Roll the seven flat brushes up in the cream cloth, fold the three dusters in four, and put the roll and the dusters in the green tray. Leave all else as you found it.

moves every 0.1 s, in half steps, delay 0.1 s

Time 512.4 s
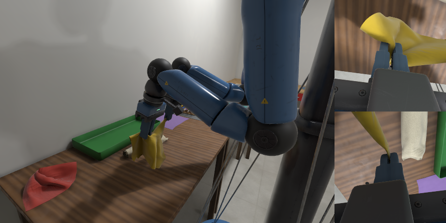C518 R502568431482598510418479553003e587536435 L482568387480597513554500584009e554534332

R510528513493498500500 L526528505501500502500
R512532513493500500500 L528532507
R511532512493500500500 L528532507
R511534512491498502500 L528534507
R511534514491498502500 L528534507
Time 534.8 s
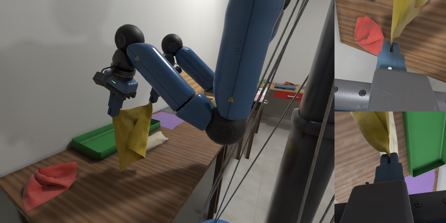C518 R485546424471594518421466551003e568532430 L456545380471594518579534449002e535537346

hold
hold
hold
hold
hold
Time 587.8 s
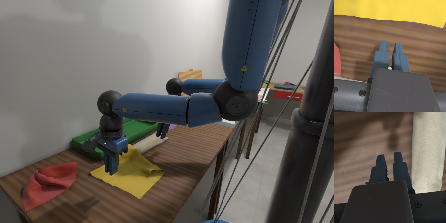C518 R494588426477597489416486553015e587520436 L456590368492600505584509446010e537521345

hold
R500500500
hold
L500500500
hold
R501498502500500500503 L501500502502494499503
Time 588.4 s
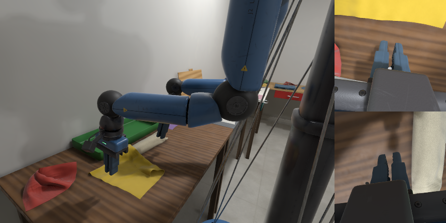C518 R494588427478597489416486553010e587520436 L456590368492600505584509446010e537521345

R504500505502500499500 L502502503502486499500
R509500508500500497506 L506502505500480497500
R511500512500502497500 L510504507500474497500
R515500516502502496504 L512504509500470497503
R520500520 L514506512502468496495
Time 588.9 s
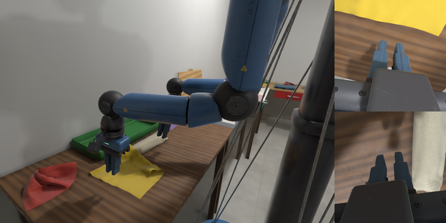C518 R496588428479597490416487553016e587521436 L457591369493600504591508459013e538521345

R522498523502500496503 L516508515502468496494
R524500525502500496500 L518508517502466496500
R523500528502500496503 L519508518502464496497
R526500531502500496500 L519510518502464496500
R527500530502500496503 L519510518502464496495
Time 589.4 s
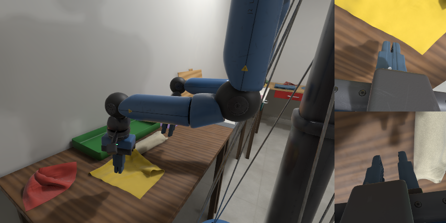C518 R502588435482598492416489553026e591521436 L462593373496600504599505490003e539521345

R527500530502500496500 L519510518502464496500
R527500530503500498503 L518510517502464496500
R526500528505502496500 L516510515502466496500
R525500526504502495504 L515510514502466496500
R522500526502500496500 L515512514501468494500
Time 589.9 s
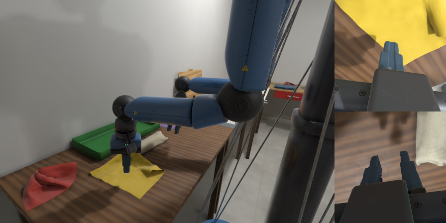C518 R510588444486599494416491554036e597521436 L467597378498600505596500528000e540521344

R518500521502500496503 L514512515501468494500
R516498518 L514512515500466497500
R512498513500500497503 L516514515500466497500
R509500508500500497500 L516516515499466496500
R504500505502500499500 L514516515501466494500
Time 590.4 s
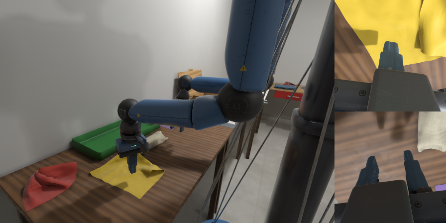C518 R514588449489599495416493554042e598521435 L472600382501600505582497557000e539521344

L512514513502468496500
R500500500 L512514513500470497500
L513516510499472496500
L509516508500474497500
L506514505500476497500
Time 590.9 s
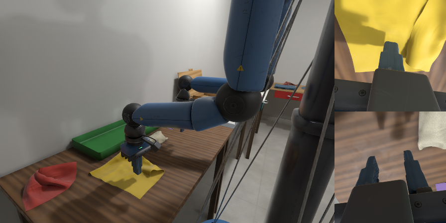C518 R515588449490599496416493554042e598521435 L475604385503600505564494577000e539521344

L504514505500484497500
L502516503
L501514502500498500500
L500510500
L500506500
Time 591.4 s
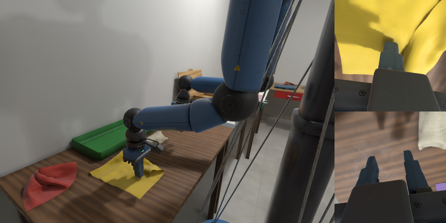C518 R515588449489599496416493554042e599521435 L476609386504600506554493584000e537521345

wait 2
L500500500
hold
L500502500
L500504500
hold
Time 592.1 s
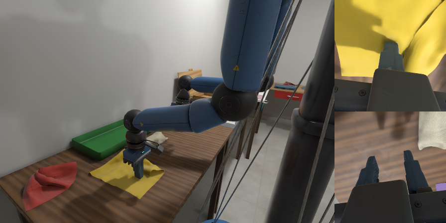C518 R515588449489599496416493554042e598521435 L476610386504600506554493584000e537521345

hold
L501502502500500500511
L502502503
L504502505500500500523
L505502506
L507502510500500500514
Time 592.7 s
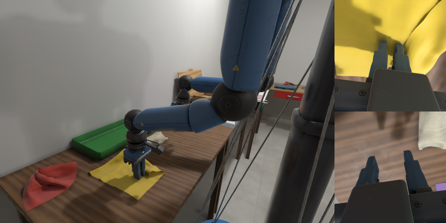C518 R515588449489599496416493554042e598521435 L476610387504600506554493584020e537521345

L510502513
L510504513498500501512
L511502514
L512502516500500500511
L512502516
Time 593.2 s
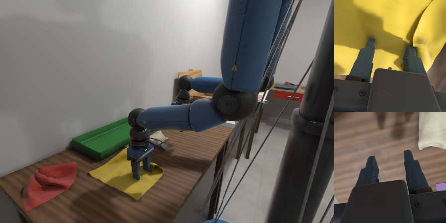C518 R515588449489599496416493554042e598521435 L478610391503600504554495584053e537521345

L512502516500500500512
L509502516
L508502514500500500511
L508502511
L506502508500500500512
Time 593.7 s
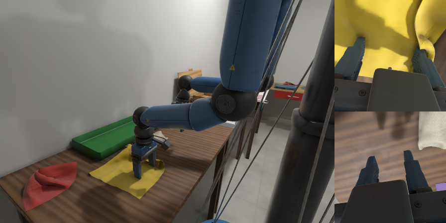C518 R515588449489599496416493554042e598521435 L481610395502600504554496584080e537521345

L505502506
hold
hold
L501502502
hold
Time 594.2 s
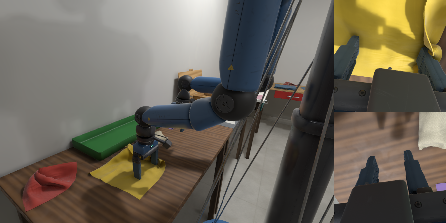C518 R515588449489599496416493554042e598521435 L482610396502600503554497584092e537521345

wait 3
L501498502
L502496503503502498490
L502496506503502498490
L503498508502500499469
L507498512
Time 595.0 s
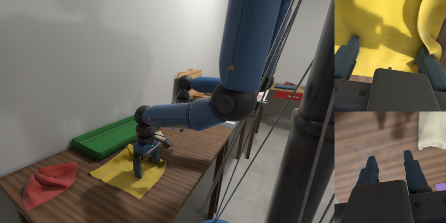C518 R515588449489599496416493554042e598521435 L482609397503600504555495584092e537521345

L509500516500500500460
L512500519500500500490
L513500520502500499490
L512500519502500499483
L509500516500500500468
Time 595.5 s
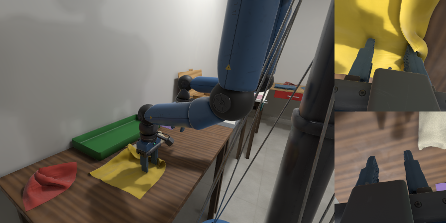C518 R515588449489599496416493554042e598521435 L485609401503600505554494584048e536521346

L507500512
L504500509
L502502506
L501504502
hold
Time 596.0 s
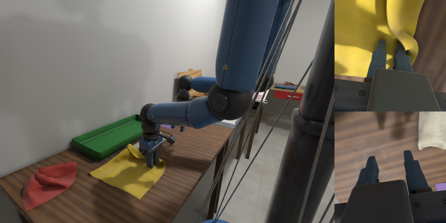C518 R515588449489599496416493554042e598521435 L486610404503600505554494584016e535521347

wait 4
L500502500
L500504500
L500504500
hold
L500504500502500499511
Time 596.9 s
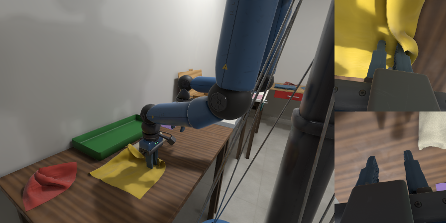C518 R515588449489599496416493554042e598521435 L486610404503600505554494584016e535521347

L501504502
L504504505500500500522
L506504508
L507504510499500498512
L508502511
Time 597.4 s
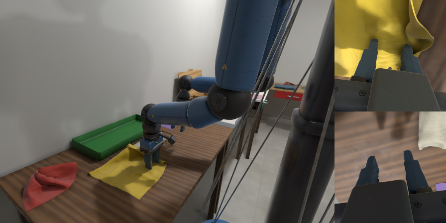C518 R515588449489599496416493554042e598521435 L487610405503600505554495584038e535521347

L510504513500500500511
L511502514
L511502514500500500511
L511502514
L510502513500500500511
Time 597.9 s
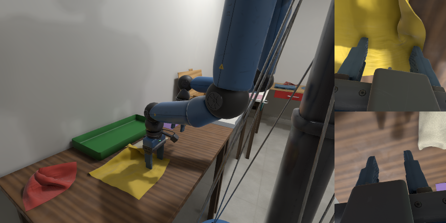C518 R515588449489599496416493554042e598521435 L489610409502600504554495584071e534521349

L508502511
L506502508500498500511
L505502506
L504502505
hold
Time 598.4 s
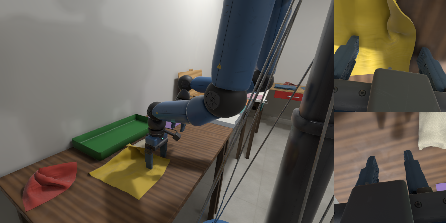C518 R515588449489599496416493554042e598521435 L491610412502600503554497584093e533521350

hold
hold
hold
L500492500500500500496
L497484500502500499492
L496478498
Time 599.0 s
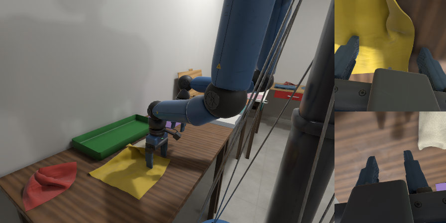C518 R515588449489599496416493554042e598521435 L491609412502600503554497584093e533521350

L493472498502502499486
L485472496
L474474495501500502487
L458476494504500502500
L445476493504500502488
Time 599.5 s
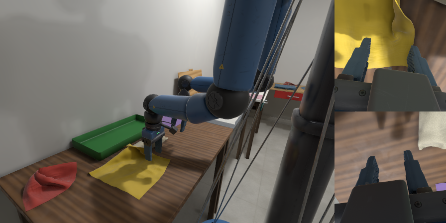C518 R515588449489599496416493554042e598521435 L485601411502600505554495584060e534521349

L437476492504500502500
L434478495505500504488
L439484498504500505500
L444490502504500505488
L448498507504500502500
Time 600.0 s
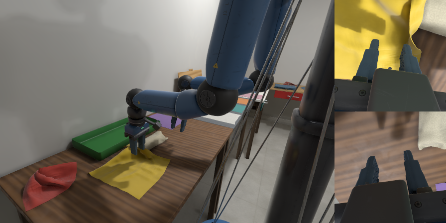C518 R515588449489599496416493554042e599521435 L468596410499600510555493583023e528520353

L451504511504500502488
L454508515
L458508514502500503489
L467506512
L479506508501500502500
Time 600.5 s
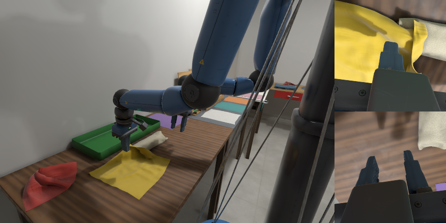C518 R514588449489599496416493554042e599521435 L456598413497599512555491583000e519518359

L488502504
hold
hold
hold
hold
L504506505
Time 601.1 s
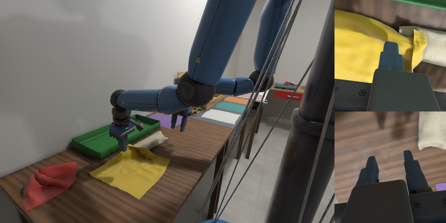C518 R515588449489599496416493554042e598521435 L455598414497599513555491583000e517518360

L507510512
L509512518
L511510522
L512506523
L514502525
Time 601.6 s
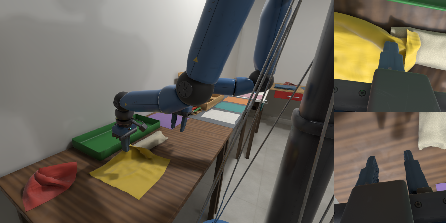C518 R515588449489599496416493554042e598521435 L457601418497599513555491583000e517517362

L515500524
L516500525
L518500527
L519500528
L519500528
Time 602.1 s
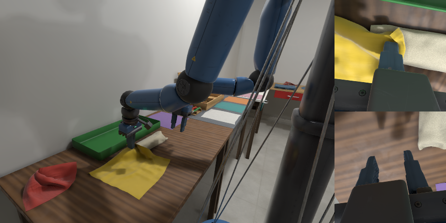C518 R515588449489599496416493554042e598521435 L462601426497599512555491583000e517517365

L519500528
L520498530503500500500
L521500532
L521500534504500499500
L521500534
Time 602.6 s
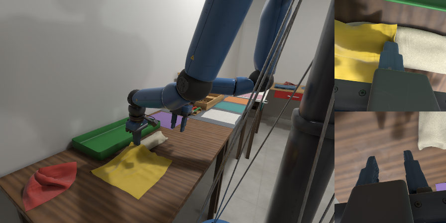C518 R515588449489599496416493554042e598521435 L467601434496599514555490583000e517516368

L518498527504500499500
L512496519504502499500
L509490508503506500500
L506478501501510502500
L506466495500514503500
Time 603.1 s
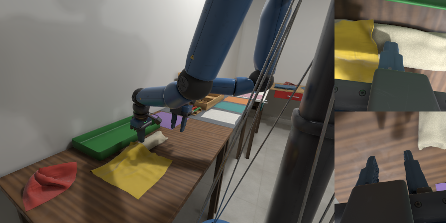C518 R515588449489599496416493554042e598521435 L470600439497599517557488581000e518516369

L510460493500516503500
L510464493500516503500
L510474493500516503510
L508488487497522502507
L503496480497526502509
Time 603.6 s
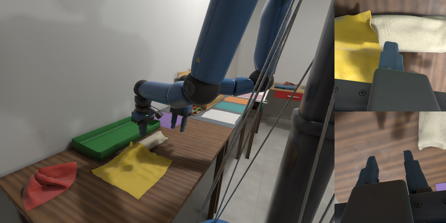C518 R515588449489599496416493554042e598521435 L473591437497598517570490571000e522518365

L499500468497530502500
L495500456497532502508
L489498446497532502500
L486500438498534504504
L481500432496536505500
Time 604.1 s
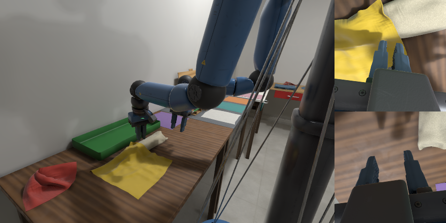C518 R515588449489599496416493554042e598521435 L471591426499599515588494548017e524519359

L479500426495536504504
L476500421495536504500
L476500418496536505505
L476500418496536505500
L475500419495536504504
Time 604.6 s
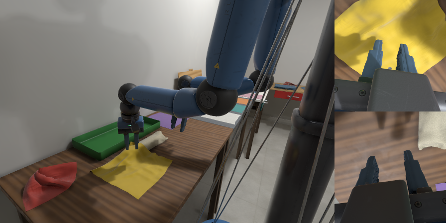C518 R514588449489599496416493554042e599521435 L465591405500599512599499515026e529520351

L474500422495534504500
L474500425495534504504
L477500430495532504500
L481500437496530505504
L482500446496528505500
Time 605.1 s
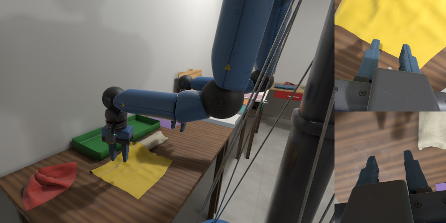C518 R514588449489599496416493554042e599521435 L458591382500600509598502480038e531521348

L485500456497526502504
L488500471497524502500
L491500482497520502500
L496500491498512501500
hold
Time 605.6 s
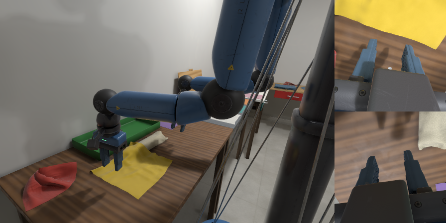C518 R515588449489599496416493554042e598521435 L455591375499600507592503461042e531521347

hold
R499502496502500499500 L504500499498502501500
R498504487500500497500 L509502498
R495506476500500497500 L514506495497504500500
R493510470500500497497 L520508493497504500497
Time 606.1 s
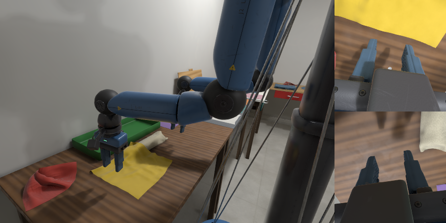C518 R514589447491600496416494554042e598521436 L456591374499600506592504460042e532521347

R490514460500500497500 L526512491499504498500
R490516453500500497500 L532514489499506498500
R489518446502500496500 L533514488497506500500
R487518442 L535516487497506500500
R485520439500500497500 L536518485498506501500
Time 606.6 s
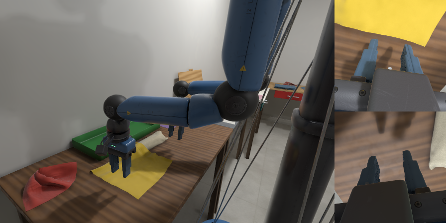C518 R511594433494600498416496554039e593521436 L465595371500600503589502455039e539521345

R485520439500500497500 L539518486497506500500
R487520440500500497500 L538516487497506500497
R486520441499500496497 L535516487497506500500
R487518445499500496500 L535516487497506500500
R489516448500500497500 L530514487497506500500
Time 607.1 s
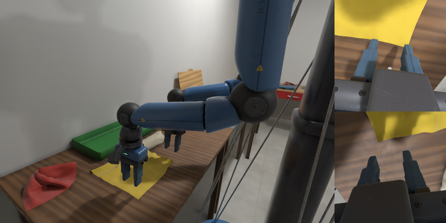C518 R507599418497600499416499554039e585520434 L474600367500600501587501450037e546520342

R491514457500500497500 L526512491
R492512466500500497500 L522510493500504500500
R494508475500500497500 L516506495499504498500
R497504482 L509504496497504500500
hold
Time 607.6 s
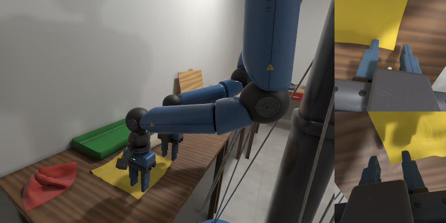C518 R504602408500600500416500554036e577519431 L480603365500600499584499446036e551519340

R500500500500500500497
R500500500500500500497
hold
R500498500
hold
hold
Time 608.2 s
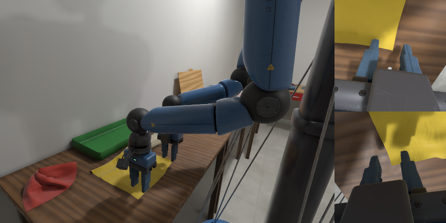C518 R504602408500600500416500554033e577519431 L480603365500600499584499446036e551519340

hold
hold
Re501508502 Le504508499
R500498500e504518502 L500498500e506516498
Re507526502 Le508524497
Re507532502 Le508528497
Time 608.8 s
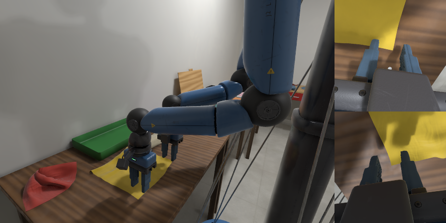C518 R504602408500600500416500554033e578522431 L480603365500600499584499446036e552522340

Re507536502 Le508534497
Re507540502 Le508536497
Re507540502 Le508538497
Re504538502 Le506536498
R500500500e503534500 Le504532499
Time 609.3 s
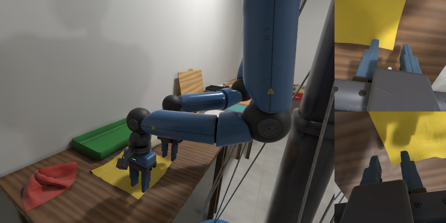C518 R504602408500600500416500554033e580531431 L480603365500600499584499446036e554530339

Re501530502 Le504528499
Re500524500 L500502500e503522500
Le502516499
R500502500
hold
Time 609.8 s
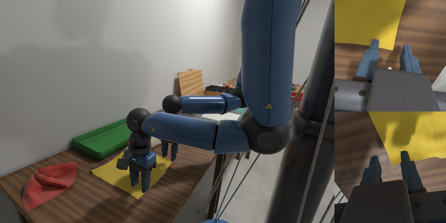C518 R504602408500600500416500554033e581538432 L480603365500600499584499446036e555537339

L500500500
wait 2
R500504500500498500500 L501504502
R500508500500494500500 L501508502
R501514502500490500500 L503514500
R500520503500490500500 L503520500503500500500
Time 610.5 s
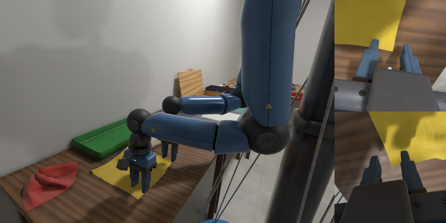C518 R504603408500600500415500552033e580538432 L480604365500600499584499446036e555537339

R500522503500490500500 L503522500
R500520503500490500500 L501520502
R501518502500490500500 L501516502
R501512502500492500500 L501510502
hold
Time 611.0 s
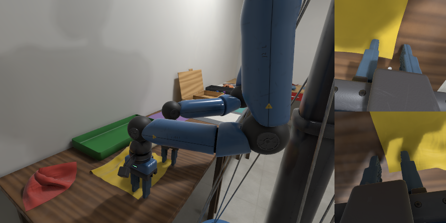C518 R505609409501600500410501543033e580538432 L481609365500600500584500446036e555537339

L500502500
R500500500 L500500500
hold
L500500500
R500504500 L500504500
R500508500 L500506500
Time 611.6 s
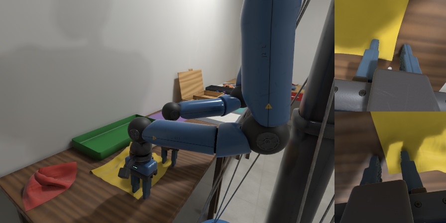C518 R505610409500600500409501542033e580538432 L481610366500600500584500446036e555537339

R500508500 L500506500
hold
R500506500500500500500
R500506500500500500492 L500506500499500498490
hold
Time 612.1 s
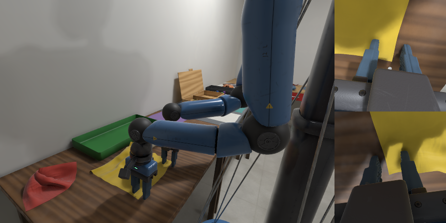C518 R505610409500600500409500542033e580538432 L481610366499600500584501446036e555537339

hold
L500504500
hold
hold
R502504499
